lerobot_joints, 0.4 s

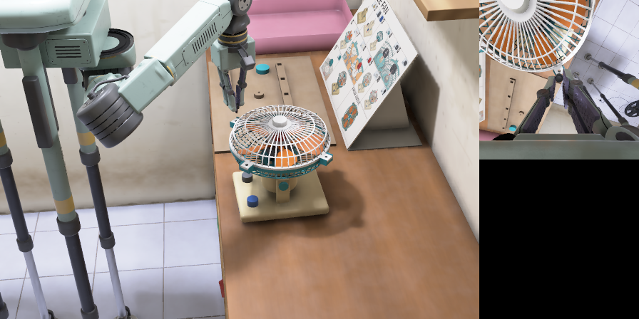R joints 83 107 -55 127 -54 105 118, 517 -71 221, 0 0 -100, -89 -45 0, 12. Torso joints 610. Base. Camera 578 -1473 1084, -3 81 -59, 100 2 -3
{"j1.pos": 83.1, "j2.pos": 106.7, "j3.pos": -54.7, "j4.pos": 127.3, "j5.pos": -54.2, "j6.pos": 105.4, "j7.pos": 117.7, "grip.pos": 10, "t1.pos": 610.0, "forward.pos": 0.0, "left.pos": 0.0, "turn_left.pos": 0.0}

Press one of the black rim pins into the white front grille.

{"j1.pos": 84.6, "j2.pos": 107.6, "j3.pos": -56.6, "j4.pos": 128.7, "j5.pos": -54.6, "j6.pos": 102.7, "j7.pos": 116.6, "grip.pos": 0, "t1.pos": 609.8, "forward.pos": 0.0, "left.pos": 0.0, "turn_left.pos": 0.0}
